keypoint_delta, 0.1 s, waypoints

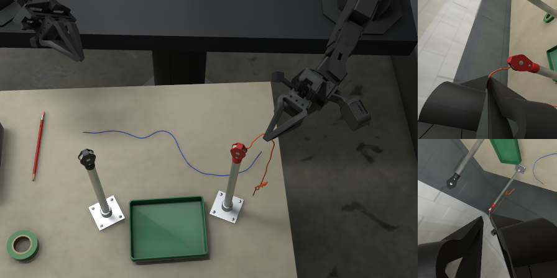R -205 883 612, 69 21 -69, 33 76 55, 12. L 140 838 428, -62 15 -77, 3 99 17, 2. Camera 1178, 4 89 45, 100 -4 0

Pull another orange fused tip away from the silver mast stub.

R500501499501499502501499502 L500500500500497499500506500
